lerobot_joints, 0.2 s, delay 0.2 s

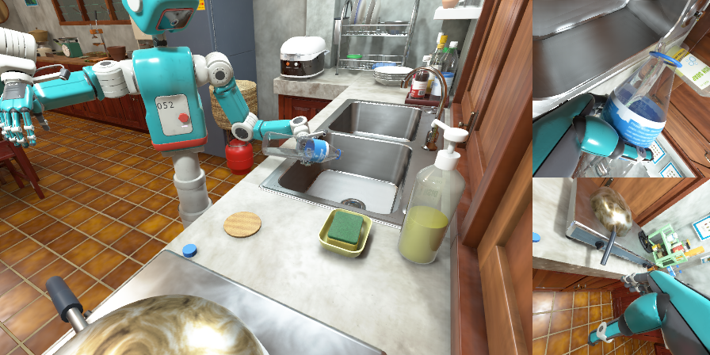R joints 80 65 -42 111 -107 97 -144, 353 -233 281, 0 0 -100, 100 0 0, 63, tips 10 -8 81, 14 69 82, 3 70 83, -8 70 80, -19 69 68. L joints -8 15 55 96 94 -66 117, 293 364 118, 88 -10 47, -43 25 87, 58, tips 11 4 82, 13 -64 82, 2 -64 83, -9 -65 80, -19 -62 71. Torso joints 435. Camera 943 53 470, -82 22 -52, 27 96 -4
{"right_j1.pos": 79.8, "right_j2.pos": 65.4, "right_j3.pos": -42.0, "right_j4.pos": 110.9, "right_j5.pos": -107.4, "right_j6.pos": 96.9, "right_j7.pos": -143.9, "right_grip.pos": 100, "right_thumb_x.pos": 9.8, "right_thumb_y.pos": -7.6, "right_thumb_z.pos": 81.3, "right_index_x.pos": 13.9, "right_index_y.pos": 69.4, "right_index_z.pos": 82.1, "right_middle_x.pos": 2.6, "right_middle_y.pos": 69.8, "right_middle_z.pos": 82.7, "right_ring_x.pos": -8.3, "right_ring_y.pos": 70.1, "right_ring_z.pos": 80.3, "right_little_x.pos": -18.6, "right_little_y.pos": 68.6, "right_little_z.pos": 67.6, "left_j1.pos": -8.4, "left_j2.pos": 15.1, "left_j3.pos": 54.6, "left_j4.pos": 96.4, "left_j5.pos": 93.9, "left_j6.pos": -66.5, "left_j7.pos": 117.0, "left_grip.pos": 91, "left_thumb_x.pos": 11.1, "left_thumb_y.pos": 4.0, "left_thumb_z.pos": 82.2, "left_index_x.pos": 13.1, "left_index_y.pos": -63.9, "left_index_z.pos": 82.4, "left_middle_x.pos": 2.2, "left_middle_y.pos": -63.7, "left_middle_z.pos": 82.9, "left_ring_x.pos": -8.6, "left_ring_y.pos": -64.7, "left_ring_z.pos": 80.2, "left_little_x.pos": -18.9, "left_little_y.pos": -62.2, "left_little_z.pos": 70.9, "t1.pos": 435.1}

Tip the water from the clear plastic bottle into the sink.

{"right_j1.pos": 79.8, "right_j2.pos": 65.4, "right_j3.pos": -42.0, "right_j4.pos": 110.9, "right_j5.pos": -107.4, "right_j6.pos": 96.9, "right_j7.pos": -143.9, "right_grip.pos": 100, "right_thumb_x.pos": 9.8, "right_thumb_y.pos": -7.6, "right_thumb_z.pos": 81.3, "right_index_x.pos": 13.9, "right_index_y.pos": 69.4, "right_index_z.pos": 82.1, "right_middle_x.pos": 2.6, "right_middle_y.pos": 69.8, "right_middle_z.pos": 82.7, "right_ring_x.pos": -8.3, "right_ring_y.pos": 70.0, "right_ring_z.pos": 80.3, "right_little_x.pos": -18.6, "right_little_y.pos": 68.6, "right_little_z.pos": 67.6, "left_j1.pos": -6.9, "left_j2.pos": 17.7, "left_j3.pos": 55.0, "left_j4.pos": 92.0, "left_j5.pos": 98.5, "left_j6.pos": -68.7, "left_j7.pos": 131.3, "left_grip.pos": 67, "left_thumb_x.pos": 11.7, "left_thumb_y.pos": -27.6, "left_thumb_z.pos": 81.1, "left_index_x.pos": 13.2, "left_index_y.pos": -43.9, "left_index_z.pos": 82.3, "left_middle_x.pos": 2.3, "left_middle_y.pos": -52.5, "left_middle_z.pos": 82.1, "left_ring_x.pos": -8.5, "left_ring_y.pos": -60.8, "left_ring_z.pos": 80.5, "left_little_x.pos": -18.5, "left_little_y.pos": -59.7, "left_little_z.pos": 72.1, "t1.pos": 435.1}
